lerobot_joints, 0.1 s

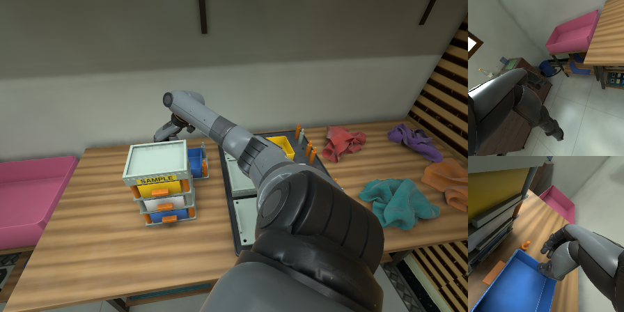R joints 29 52 -3 60 78 -73 -52, 611 -506 92, -2 1 -100, 80 60 0, 21, tips 17 27 123, 25 65 124, 6 64 124, -13 42 60. L joints 10 -9 5 144 -8 -115 -9, 427 269 244, 0 0 -100, -100 0 0, 96, tips 17 13 122, 29 -106 123, 6 -107 125, -18 -107 121. Torso joints 653. Base. Head -61 42. Camera 91 -73 654, 36 -65 -67, -87 -49 0
{"right_j1.pos": 29.0, "right_j2.pos": 51.8, "right_j3.pos": -3.4, "right_j4.pos": 60.1, "right_j5.pos": 77.8, "right_j6.pos": -73.3, "right_j7.pos": -52.5, "right_grip.pos": 21, "right_thumb_x.pos": 17.3, "right_thumb_y.pos": 27.2, "right_thumb_z.pos": 122.9, "right_index_x.pos": 25.1, "right_index_y.pos": 64.6, "right_index_z.pos": 124.3, "right_middle_x.pos": 5.6, "right_middle_y.pos": 64.1, "right_middle_z.pos": 124.2, "right_ring_x.pos": -13.4, "right_ring_y.pos": 41.9, "right_ring_z.pos": 60.3, "left_j1.pos": 9.9, "left_j2.pos": -8.7, "left_j3.pos": 4.6, "left_j4.pos": 143.8, "left_j5.pos": -7.8, "left_j6.pos": -115.1, "left_j7.pos": -9.0, "left_grip.pos": 100, "left_thumb_x.pos": 16.9, "left_thumb_y.pos": 12.7, "left_thumb_z.pos": 121.9, "left_index_x.pos": 29.1, "left_index_y.pos": -106.0, "left_index_z.pos": 123.5, "left_middle_x.pos": 5.6, "left_middle_y.pos": -106.9, "left_middle_z.pos": 124.6, "left_ring_x.pos": -18.0, "left_ring_y.pos": -107.0, "left_ring_z.pos": 121.0, "t1.pos": 652.9, "forward.pos": 0.0, "left.pos": 0.0, "turn_left.pos": 0.0, "pan.pos": -60.7, "tilt.pos": 42.1}

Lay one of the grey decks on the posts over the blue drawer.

{"right_j1.pos": 24.9, "right_j2.pos": 55.7, "right_j3.pos": -1.5, "right_j4.pos": 68.6, "right_j5.pos": 79.1, "right_j6.pos": -74.4, "right_j7.pos": -45.4, "right_grip.pos": 29, "right_thumb_x.pos": 17.3, "right_thumb_y.pos": 23.9, "right_thumb_z.pos": 123.0, "right_index_x.pos": 25.2, "right_index_y.pos": 68.7, "right_index_z.pos": 124.5, "right_middle_x.pos": 5.6, "right_middle_y.pos": 68.4, "right_middle_z.pos": 124.5, "right_ring_x.pos": -13.4, "right_ring_y.pos": 40.9, "right_ring_z.pos": 65.2, "left_j1.pos": 9.6, "left_j2.pos": -8.7, "left_j3.pos": 4.5, "left_j4.pos": 143.9, "left_j5.pos": -7.8, "left_j6.pos": -114.9, "left_j7.pos": -9.0, "left_grip.pos": 100, "left_thumb_x.pos": 16.9, "left_thumb_y.pos": 12.7, "left_thumb_z.pos": 121.9, "left_index_x.pos": 29.1, "left_index_y.pos": -106.0, "left_index_z.pos": 123.5, "left_middle_x.pos": 5.6, "left_middle_y.pos": -106.9, "left_middle_z.pos": 124.6, "left_ring_x.pos": -18.0, "left_ring_y.pos": -107.0, "left_ring_z.pos": 121.0, "t1.pos": 653.8, "forward.pos": -0.3, "left.pos": 0.0, "turn_left.pos": 0.0, "pan.pos": -60.6, "tilt.pos": 42.1}
